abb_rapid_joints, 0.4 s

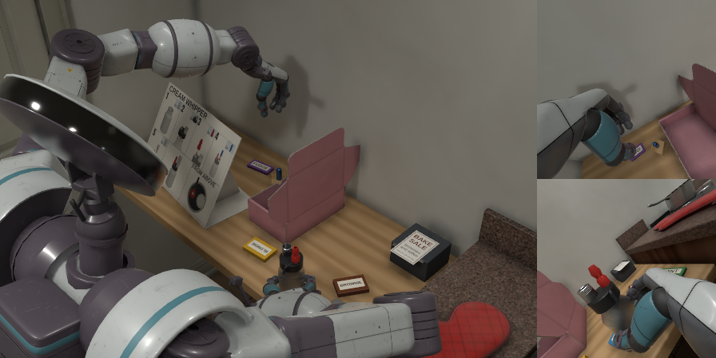R joints 80 15 -124 108 -12 -100 -162, 584 105 68, 73 56 -38, 61 -79 0, 59, tips 22 16 153, 29 96 155, 6 96 154. L joints 119 48 -122 68 91 -46 24, 889 462 305, -7 7 -100, -100 -3 7, 27, tips 22 -34 153, 33 -82 155, 9 -82 154. Torso joints 542. Base. Camera -280 -701 1299, 56 57 -60, 69 -72 -3
T_ROB_R: MoveAbsJ [79.6,14.9,-123.8,108.5,-12.2,-100.2,-161.7], vmax, fine, tool0;
T_ROB_R: g_MoveTo 59.4;
T_ROB_R: Set_thumb [21.8,16.2,153.4];
T_ROB_R: Set_index [29.4,96.2,154.5];
T_ROB_R: Set_middle [5.9,95.6,154.4];
T_ROB_L: MoveAbsJ [119.1,47.7,-122.1,68.1,90.9,-45.9,23.8], vmax, fine, tool0;
T_ROB_L: g_MoveTo 27.4;
T_ROB_L: Set_thumb [21.8,-34.0,153.0];
T_ROB_L: Set_index [33.5,-82.0,154.5];
T_ROB_L: Set_middle [9.0,-81.8,154.1];
Set_torso [541.7];
Set_base [0.0,0.0,0.0];

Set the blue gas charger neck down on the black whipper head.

T_ROB_R: MoveAbsJ [79.4,14.9,-123.9,108.4,-12.3,-100.0,-161.5], vmax, fine, tool0;
T_ROB_R: g_MoveTo 44.7;
T_ROB_R: Set_thumb [25.1,51.2,146.3];
T_ROB_R: Set_index [28.9,73.8,150.5];
T_ROB_R: Set_middle [6.3,84.7,152.2];
T_ROB_L: MoveAbsJ [109.7,38.4,-122.9,59.1,73.9,-56.4,68.4], vmax, fine, tool0;
T_ROB_L: g_MoveTo 27.3;
T_ROB_L: Set_thumb [21.7,-34.1,153.0];
T_ROB_L: Set_index [33.4,-82.6,154.5];
T_ROB_L: Set_middle [9.0,-81.6,154.1];
Set_torso [542.7];
Set_base [0.0,-0.1,0.0];
